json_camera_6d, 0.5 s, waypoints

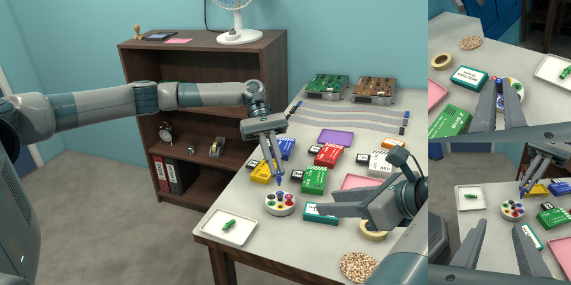R 243 126 721, -46 19 87, 77 -41 50, 44. L 170 78 935, 20 87 -45, -98 19 -7, 11. Camera 652, -12 -86 -50
{"right": {"position": [0.243, 0.126, 0.721], "rotation": [-0.445, -0.894, -0.046, 0.765, -0.407, 0.499], "gripper": 0.044}, "left": {"position": [0.170, 0.078, 0.935], "rotation": [-0.023, -0.453, -0.891, -0.980, 0.187, -0.070], "gripper": 0.011}}

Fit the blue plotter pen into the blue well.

{"right": {"position": [0.243, 0.126, 0.720], "rotation": [-0.445, -0.894, -0.047, 0.765, -0.407, 0.499], "gripper": 0.044}, "left": {"position": [0.173, 0.085, 0.939], "rotation": [-0.016, -0.486, -0.874, -0.979, 0.187, -0.086], "gripper": 0.000}}
